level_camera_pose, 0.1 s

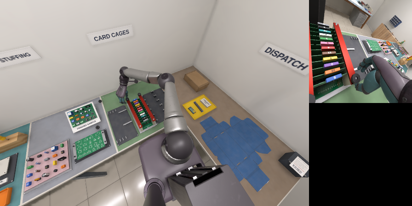R -246 724 507, 0 100 0, -34 0 -94, 39, tips 10 20 124, 24 73 125, 6 73 126, -10 40 66, -22 39 60. Base. Camera 824, 0 84 55, 100 0 0
R439681377500600500466500406039t500500500i500500500m500500500r500500500l500500500 B500500500

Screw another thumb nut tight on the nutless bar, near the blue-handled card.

R440681377500600500466500406040t508499500i500501500
